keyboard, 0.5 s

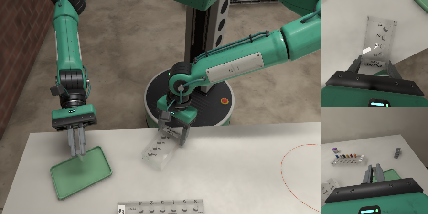R -240 595 340, 20 30 -93, -98 -1 -21, 12. L 9 684 444, -15 97 -21, -82 0 57, 70. Camera 706, -3 77 63, 100 4 0

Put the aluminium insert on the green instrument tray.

R> a17 f51 s2 k2 e4 l1 x12 L> x10
